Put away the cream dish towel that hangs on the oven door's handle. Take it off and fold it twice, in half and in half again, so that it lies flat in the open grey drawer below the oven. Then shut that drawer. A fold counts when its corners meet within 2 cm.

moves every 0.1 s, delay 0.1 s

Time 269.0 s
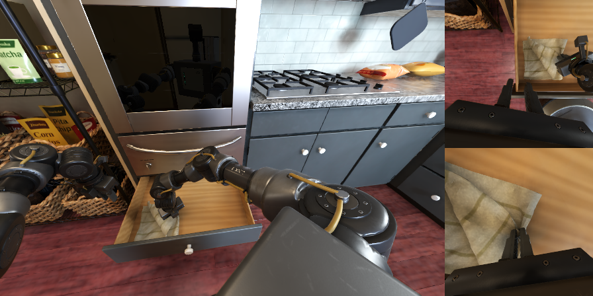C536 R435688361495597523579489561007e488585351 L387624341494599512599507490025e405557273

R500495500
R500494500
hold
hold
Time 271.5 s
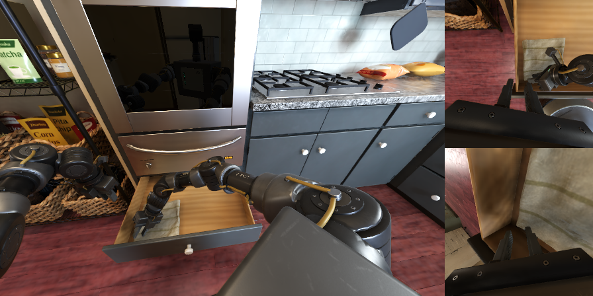C536 R401679330449577461559564549028e491595348 L387624341494599512599507490025e405557272

R496505496
R497498499
R499489500500500500500
R500482501
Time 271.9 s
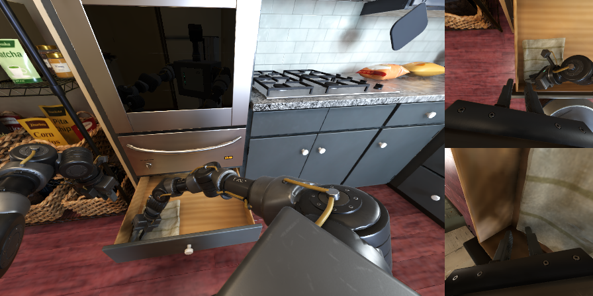C536 R399682328448575458558567547028e489597345 L387624341494599512599507490025e405557272

R503475503501502500500
R506472506502504499500
R512473511504507498500
R517475516505510497500e525483525
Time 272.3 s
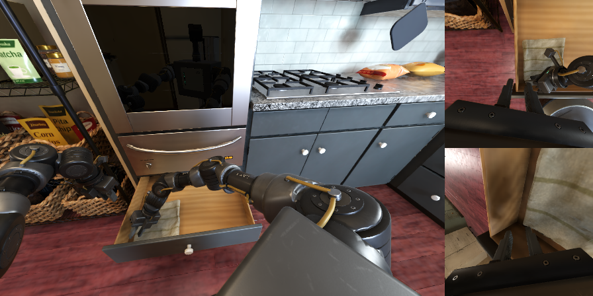C536 R400673329447575461559566546028e493593350 L387624341495599512599507490025e405557272

R524478520507513496500e530484525
R527480523509516495500
R529481525510517494500
R529483525510517494500
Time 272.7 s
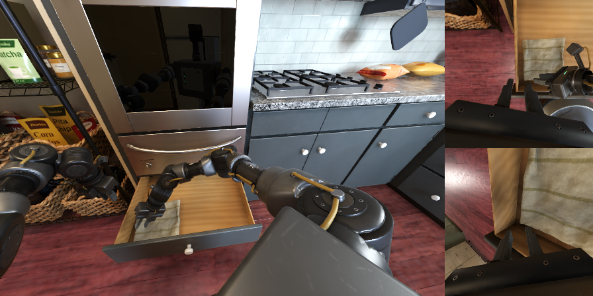C536 R406665335446580474568560543028e503587359 L387624341495599512599507490025e405557272

R526484523509515495500
R522486519508513496500
R516490514506510497500
R511493510504506498500
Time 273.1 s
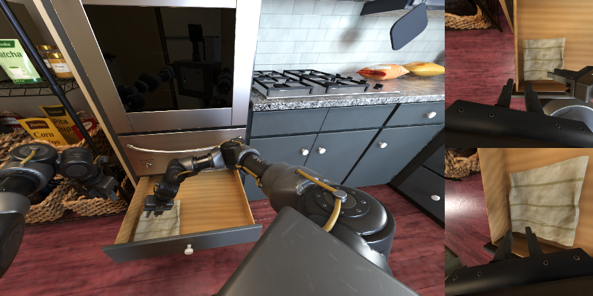C536 R418658345449586498581549532028e511583364 L387624341495599512599507490025e404557272

R506497505502503498500
hold
hold
hold
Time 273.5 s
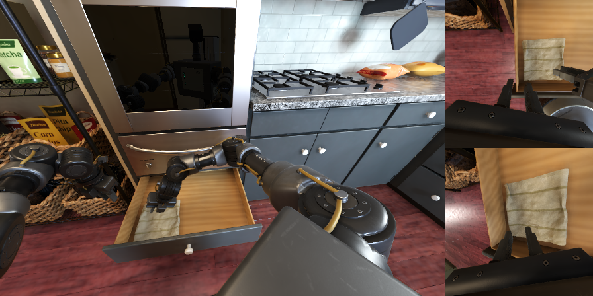C536 R421656347451587504584546529028e512581365 L387624341494599512599507490025e404557272

R500500500
R501499498500501500472
R503499495499503500500
R507497489499507500500
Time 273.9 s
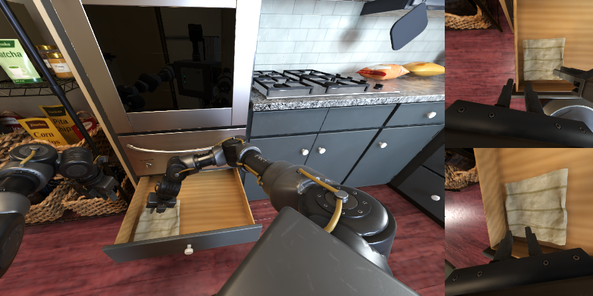C536 R421656347451587504584546529027e512581365 L387624341494599512599507490025e405557272

R511496483498511500500
R514495475498515499500
R517494471497518499500
R518493467497520499500
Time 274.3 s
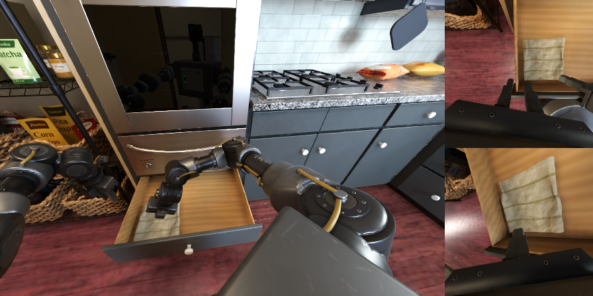C536 R425655341452587509587546517000e512582365 L387624341494599512599507490025e404557272

R520492467497521499500e474495491
R519492466497521498500e462483489
R519492467497521498500e453472486
R519492466497521498500e446465481
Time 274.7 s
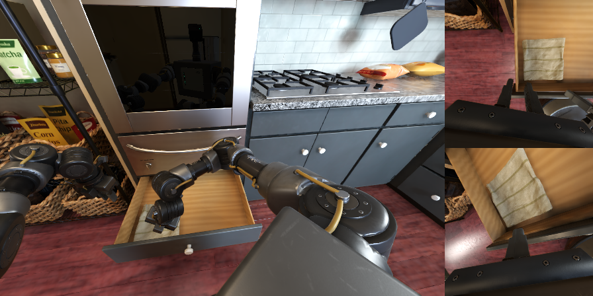C536 R432652329456588517589546491000e503581362 L387624341494599512599507490025e405557272

R520493467497521498500e443462474
R520495469498520498500e442462466
R519499471499519498500e444465461
R515508476500515499500e452474459
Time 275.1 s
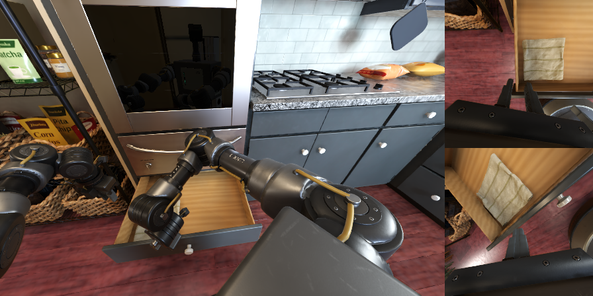C536 R440650315464590525582543463000e483568353 L387624341494599512599507490025e405557273

R512519481501512499500e460487458
R508529488503508499500e467498460
R504534496505504500500e475507466
R500534504506501500500e487517479
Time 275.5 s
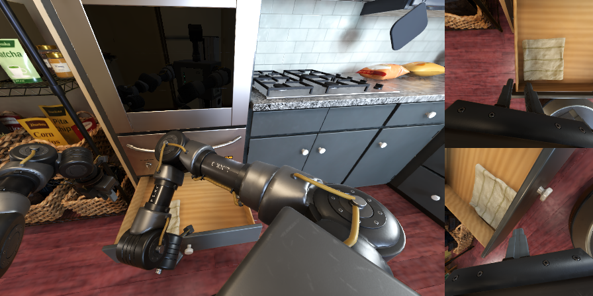C536 R444657308469589532576544453000e467561337 L387624341494599512599507490025e405557273

R499529511505500501500e498520491
R498520519505500501500
R497511528506500501500
R495505536507500501500
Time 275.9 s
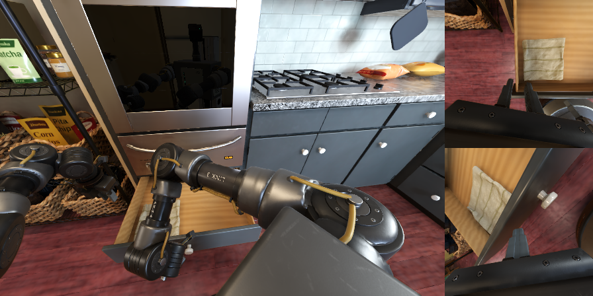C536 R444667313467586539576548456000e464568332 L387624341494599512599507490025e405557272

R494502543507500501500e518502522
R492502551508500501500
R492501553509500501500
R492501553509500501500e526506526
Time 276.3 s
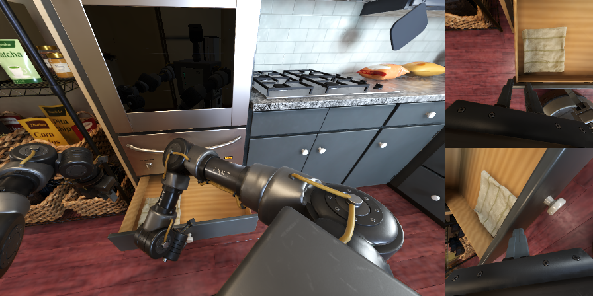C536 R441668329466582547575553461000e469568340 L387624341494599512599507490025e404557272

R492500554510500501500e535515532
R492500555509500502500e542519532
R492499556510500502500e539516527
R493499555510501502500e533511522
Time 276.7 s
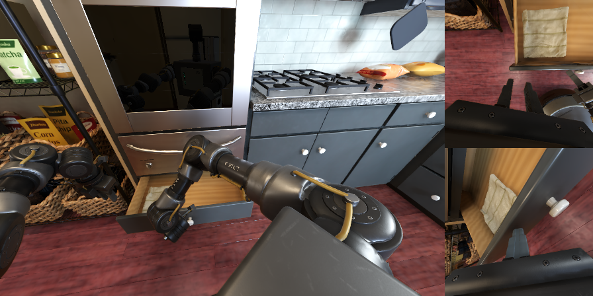C536 R438669349464575556574559468000e481572350 L387624341494599512599507490025e404557273

R493499553510501501500e525506516
R494499550509501501500e520503512
R494498546508501501500e519503511
R495498542508501501500e517505509
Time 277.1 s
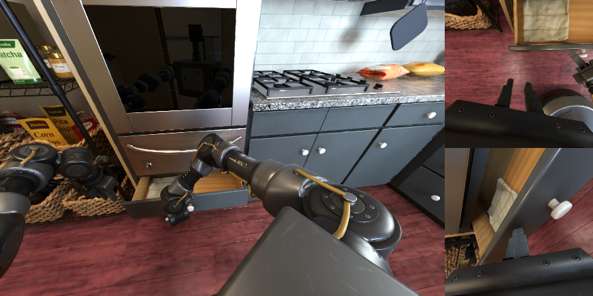C536 R435669366464568564573563474000e491575357 L387624341494599512599507490025e405557273

R495499538507500501500e514504507
R495499535507500501500e509502505
R495499533506500501500e505500503
R495498532506501501500e505503502
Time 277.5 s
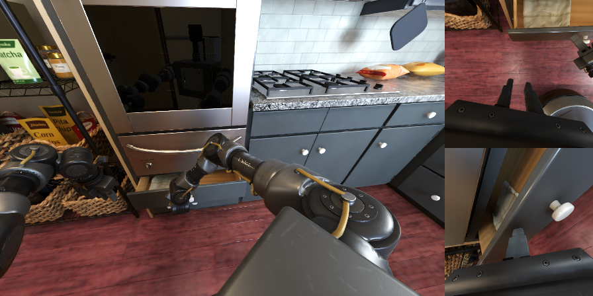C536 R433669382463561570572566481000e497577360 L387624341494599512599507490025e404557273

R496498530505501501500e506504502
R496498528505501501500e508507502
R496498525505500501500e507507501
R497498522504500501500e506507501
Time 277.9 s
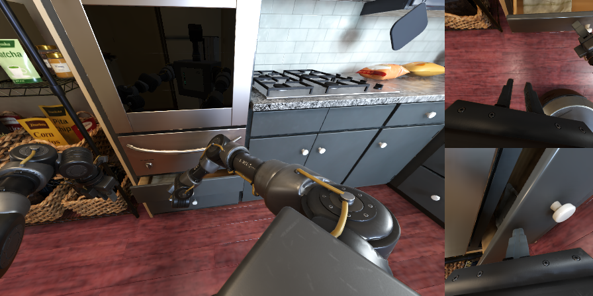C536 R432669392462556574572568485000e499578361 L387624341494599512599507490025e405557272

R497499519503500501500e504506500
R497499517503501501500e502506499
R498498514503501501500
R498498511
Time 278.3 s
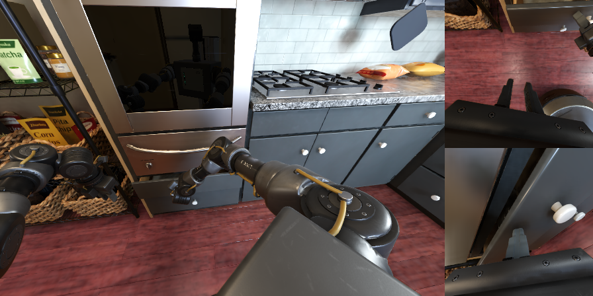C536 R430669399462553576571569488000e500581361 L387624341494599512599507490025e404557273

R499498508502500500500
R499498506e502503500
hold
hold
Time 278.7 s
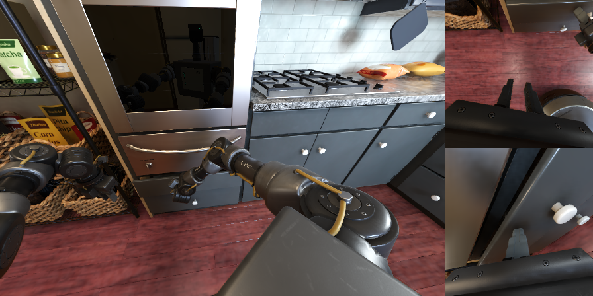C536 R430669402462551577571569489000e500581360 L387624341495599512599507490025e405557272

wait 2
R499499503
R499499505
R499499507
R499499506
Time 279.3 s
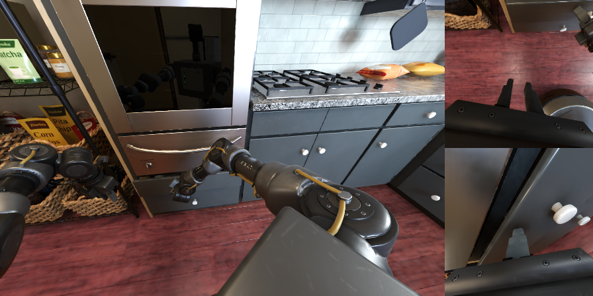C536 R430669403462551577571569489000e501582360 L387624341494599512599507490025e405557273

R499499506
R499499504
R499500503
R499500503
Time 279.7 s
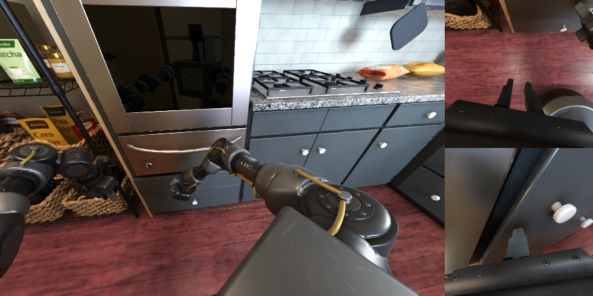C536 R430669405462551577571570489000e501582360 L387624341494599512599507490025e405557273

R499500503e505504501
R500500503e506505501
R500500504e505504501
R500499504
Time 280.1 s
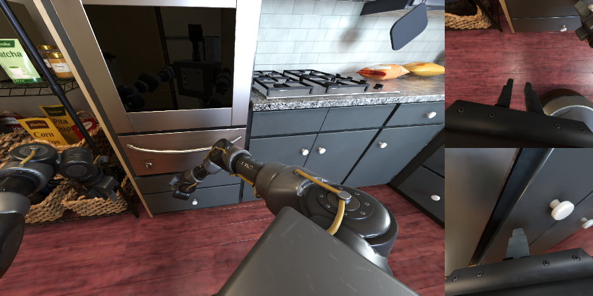C536 R429668406462551577571569489000e502583361 L387624341495599512599507490025e405557273

R499499504
R499499504
R499499504
R499500503
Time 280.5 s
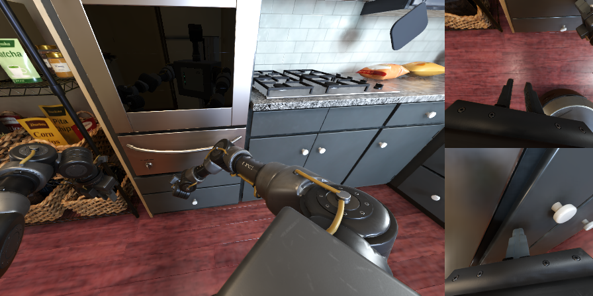C536 R429668408462551577571569489000e502583361 L387624341494599512599507490025e405557272

R499500504
R499500506
R499500508
R500500500
hold
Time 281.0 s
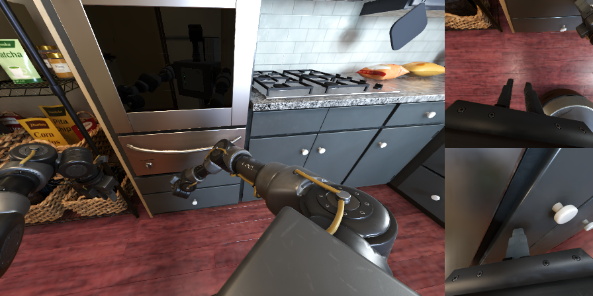C536 R429668408462551577571569489000e502583361 L387623341494599512599507490025e404557273

hold
hold
hold
hold
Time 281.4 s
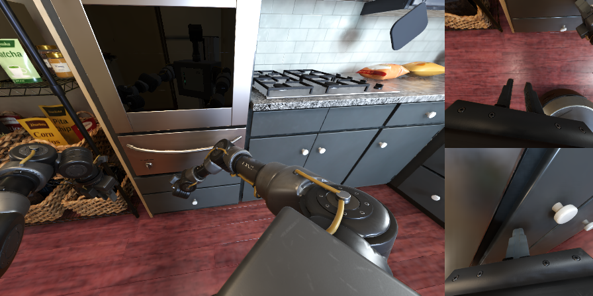C536 R429668408462551577571569489000e502583361 L387624341494599512599507490025e405557273

R500500498
R500500496
R501500494
R501500494
R501500494
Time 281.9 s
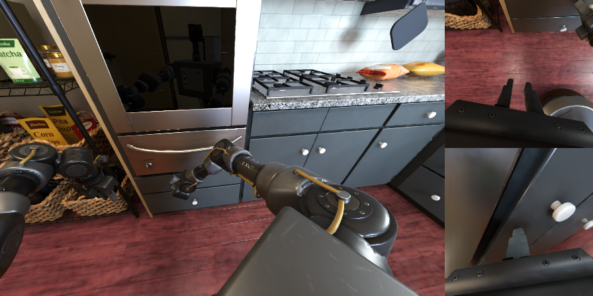C536 R429668406462551577571569489000e502583361 L387624341494599512599507490025e405557273

R500500494
R501500495
hold
hold
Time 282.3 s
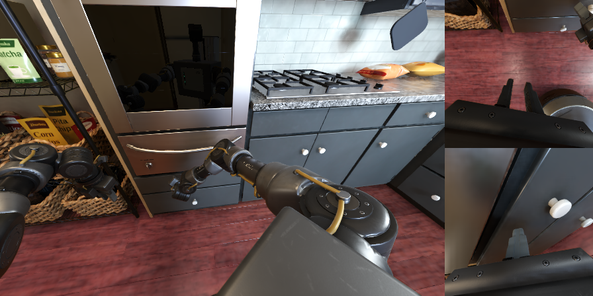C536 R430668404462551577571570489000e503583361 L387624341495599512599507490025e405557273

hold
R500498496500500500540 L500500500500500500540
R501496490500500500540 L500500500500500500540
R503493481500500500540 L500500500500500500540
R504491473500500500540 L500499500500500500540
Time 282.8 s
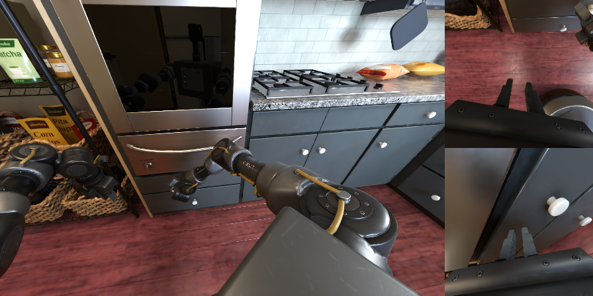C536 R430667402462551577571569489022e503583361 L387624341495599512599507490034e405557273

R505488464500500501540 L500499500500500500540
R506485457500500500540 L500499500500500500540
R507484452500500500540 L500500499500500500540
R507484451500500500538
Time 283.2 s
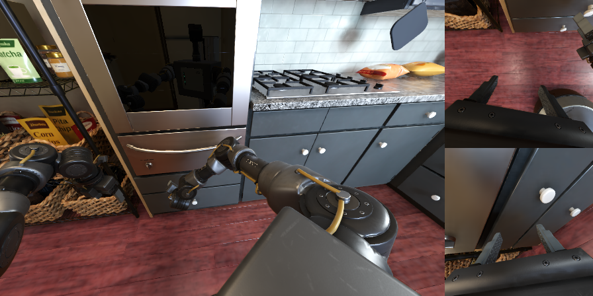C536 R432663388462551577571570489079e506582363 L387623341495599512599507490092e405556273

R507486454
R506487460
R505490471
R503493480
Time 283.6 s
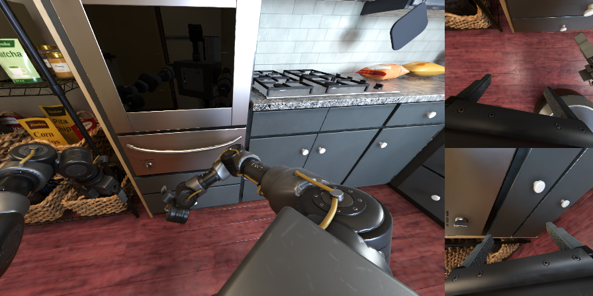C536 R435658373462551577571570489110e512590362 L387624341495599512599507490110e404556273

R501497490
hold
hold
hold
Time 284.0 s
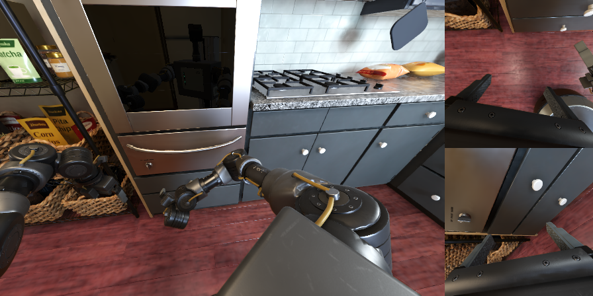C536 R435656368462551577571570489110e514594360 L387624341495599512599507490110e404556272

hold
hold
hold
hold
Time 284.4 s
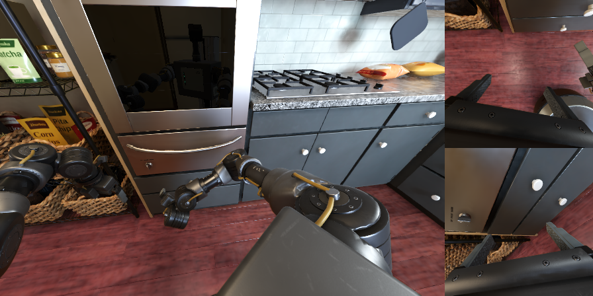C536 R435656368462551577571570489110e514594360 L387624341495599512599507490110e405556272

hold
hold
hold
hold
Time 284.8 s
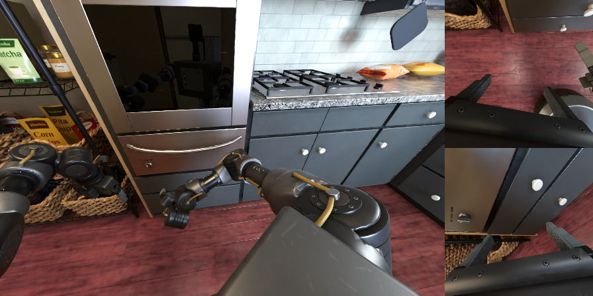C536 R435656368462551577571570489110e514594360 L387624341495599512599507490110e405556272

done
